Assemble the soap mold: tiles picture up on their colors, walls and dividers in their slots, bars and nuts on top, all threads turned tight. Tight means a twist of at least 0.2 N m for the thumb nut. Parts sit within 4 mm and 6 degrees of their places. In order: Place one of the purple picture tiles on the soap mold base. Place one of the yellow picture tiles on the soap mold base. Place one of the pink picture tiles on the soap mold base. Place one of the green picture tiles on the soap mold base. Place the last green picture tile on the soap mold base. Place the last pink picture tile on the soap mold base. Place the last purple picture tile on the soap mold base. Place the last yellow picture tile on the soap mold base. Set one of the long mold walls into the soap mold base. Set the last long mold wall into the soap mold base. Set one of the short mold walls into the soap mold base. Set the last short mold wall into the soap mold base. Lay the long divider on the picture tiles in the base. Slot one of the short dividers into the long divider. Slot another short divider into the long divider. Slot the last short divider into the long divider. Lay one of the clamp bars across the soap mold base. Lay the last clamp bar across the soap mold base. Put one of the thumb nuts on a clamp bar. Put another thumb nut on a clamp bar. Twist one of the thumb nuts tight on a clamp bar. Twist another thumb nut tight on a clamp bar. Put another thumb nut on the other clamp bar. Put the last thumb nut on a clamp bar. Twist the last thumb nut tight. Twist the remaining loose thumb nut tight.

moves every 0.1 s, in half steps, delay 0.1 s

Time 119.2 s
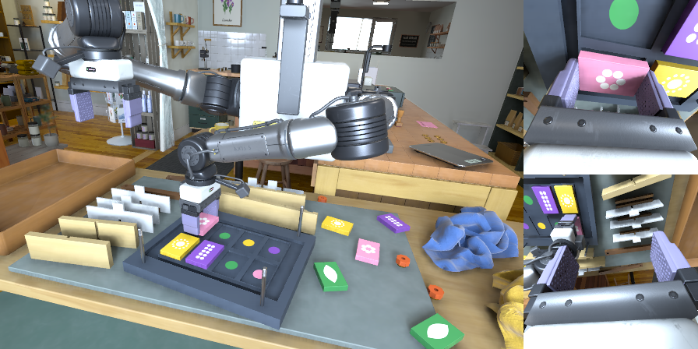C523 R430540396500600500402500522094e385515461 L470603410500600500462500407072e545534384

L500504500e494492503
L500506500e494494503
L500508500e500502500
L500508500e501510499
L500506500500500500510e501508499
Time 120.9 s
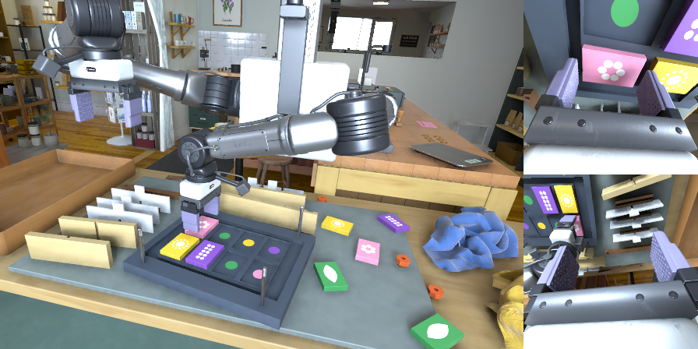C523 R430540396500600500402500522094e385515461 L471597410500600500463500407076e546530384

L539414482500492500500
L561418472500488500500e569442487
L583440463500484497500e589452484
L597466457501480499500e604472482
L604488452500478500500
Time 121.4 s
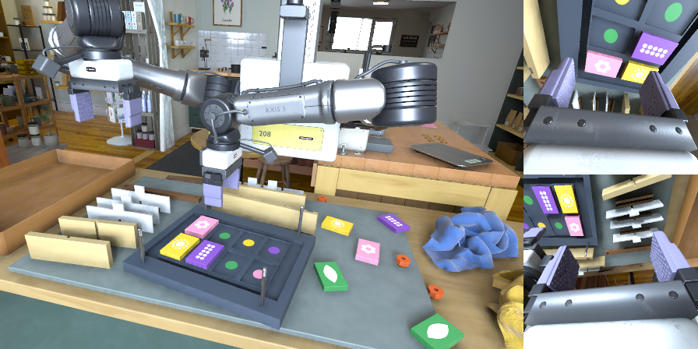C523 R430540396500600500402500522094e385515461 L489579401500600500475500403084e567518380

L604500452500478500500
L603504454501478499500
L606506453501480499500e609500506
L606520453499480499500
L603536454499478499500
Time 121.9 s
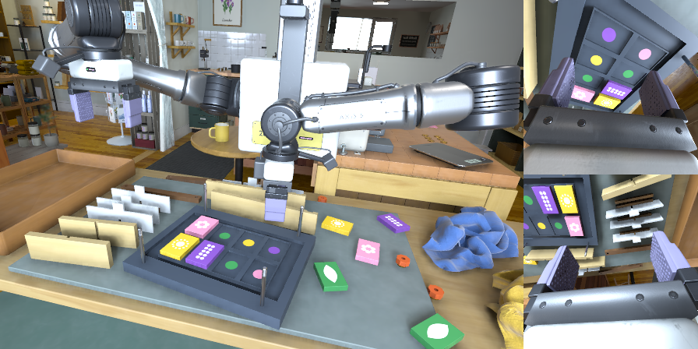C523 R430540396500600500402500522094e385515461 L518581388500600500495500400084e598518380

L599558455501480499500
L595574457500482500500
L576582464500484500500e567542516
L554578477500488500500
L528558488
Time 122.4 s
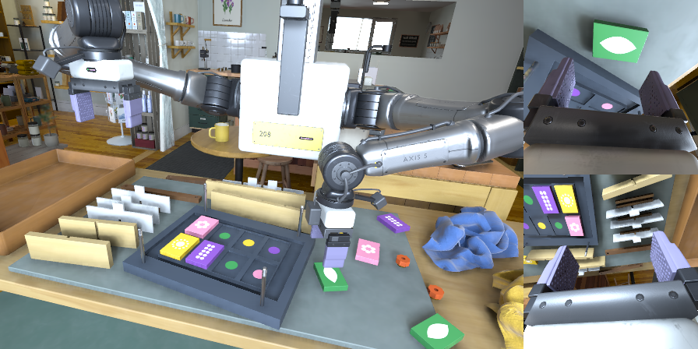C523 R430540396500600500402500522094e385515461 L541600378500600500511500401084e619530384

L511536494499498499500
L501518499
hold
hold
hold
L500510500
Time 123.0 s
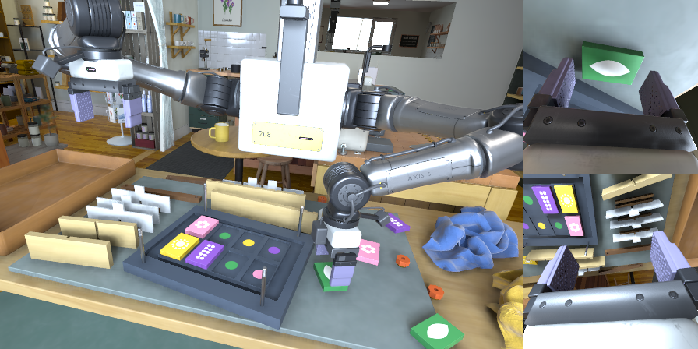C523 R430540396500600500402500522094e385515461 L542605377500600500512500401084e619533384

L500522500
L501524501501500501500
L501520501501500501480
L500514500
L499508499
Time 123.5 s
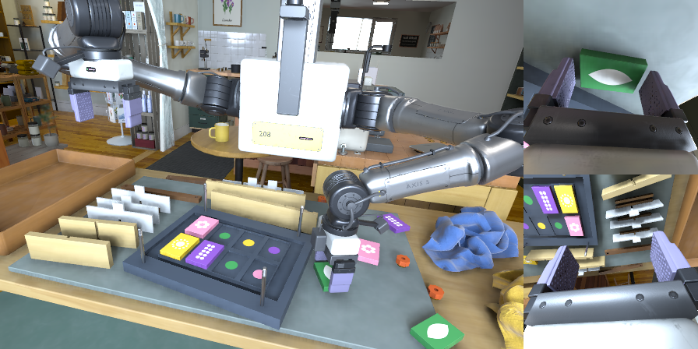C523 R430540396500600500402500522094e385515461 L543610378500600500512500401084e619536384

hold
hold
L501500501500500500489
hold
L500500500
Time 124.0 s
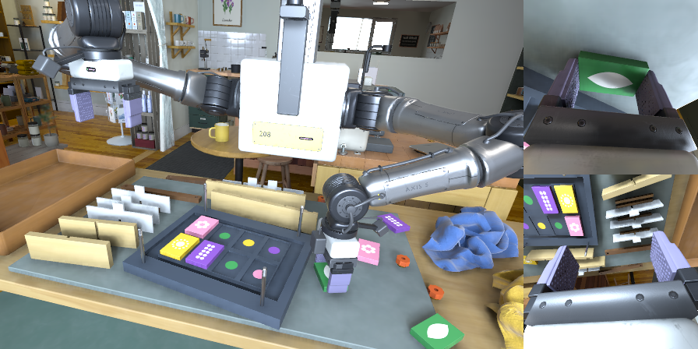C523 R430540396500600500402500522094e385515461 L542611377499600500512500401072e619536384

hold
hold
L499482501
L494460503500502500500
L475434509500506500500e481458496
L453416519500512500500
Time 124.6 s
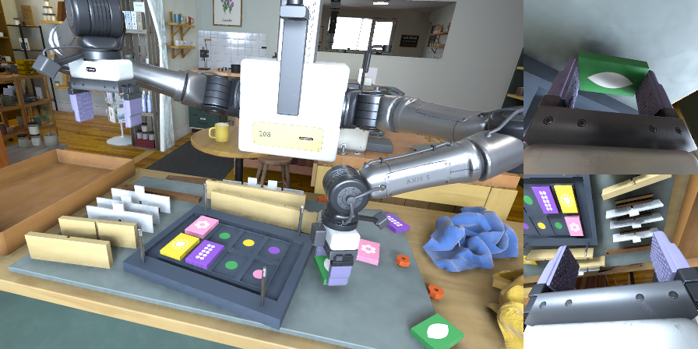C523 R430540396500600500402500522094e385515461 L540603379499600500510500401072e618532384

L425412531500518500500
L405422543501524499500
L392448549500528500500e390464480
L389474550500528500500
L389488550500528500500
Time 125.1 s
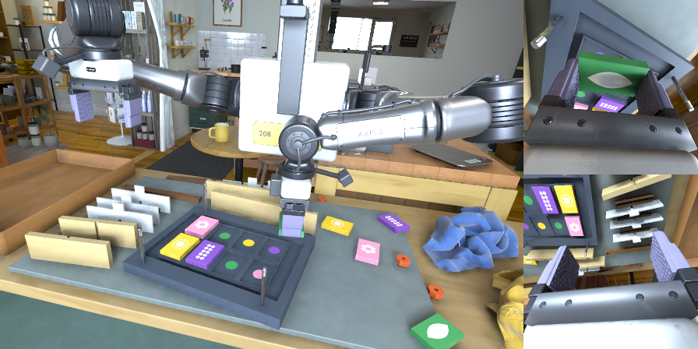C523 R430540396500600500402500522094e385515461 L514585390500600500488500401072e593521379

L389500550500528500500
L393524548499526501500e384512502
L404546545500524503500
L428562534500518500500
L454570520500512500500
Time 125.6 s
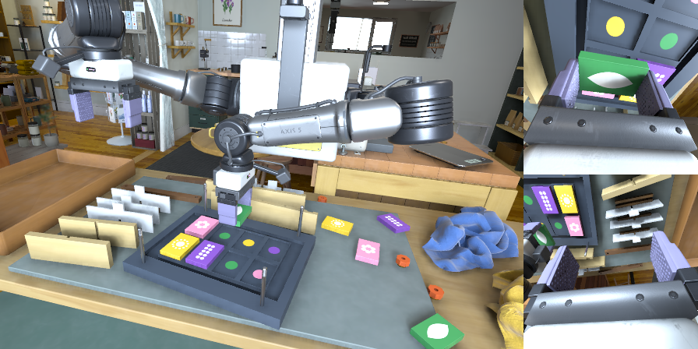C523 R430540396500600500402500522094e385515461 L488594402501600500465501406072e563527379

L476558508
L493540502499502501500
L501518499
hold
hold
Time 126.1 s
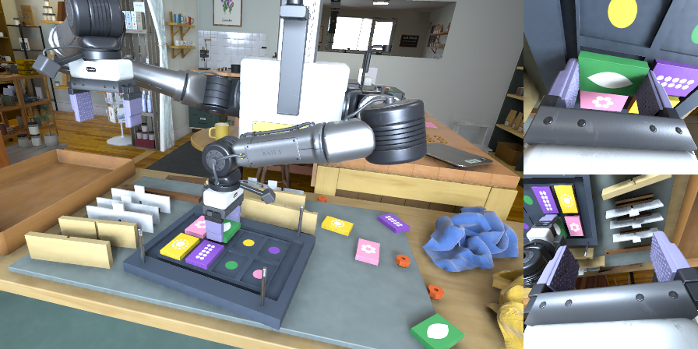C523 R430540396500600500402500522094e385515461 L485603403500600500462500407072e559533380

L500500500
hold
L501502501
L501504501
L501504501
L501504501
L500506500
L500506500
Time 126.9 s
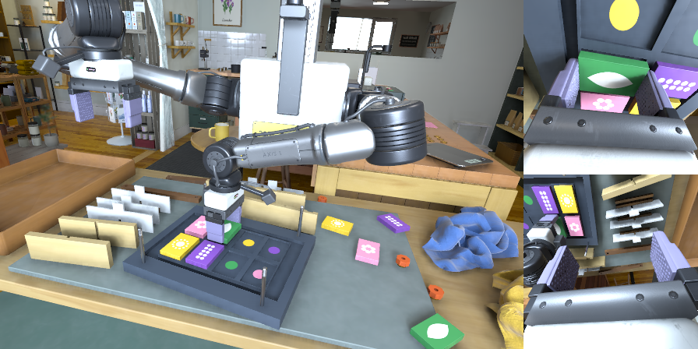C523 R430540396500600500402500522094e385515461 L485604404500600500462500407072e559534380

L500506500
L500506500500500500510
L500504500500500500504
L499502501
hold
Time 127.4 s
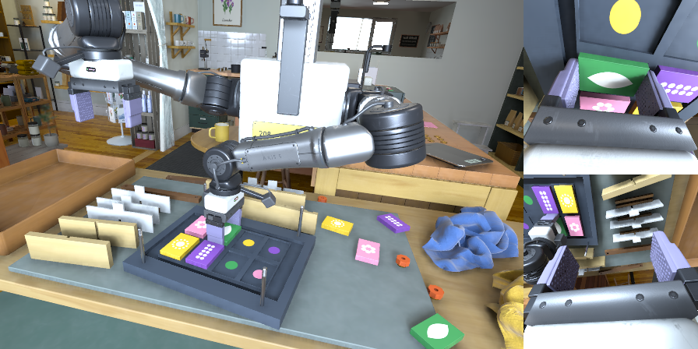C523 R430540396500600500402500522094e385515461 L485605404500600500462500407080e559535380

hold
hold
hold
hold
hold
L500482500
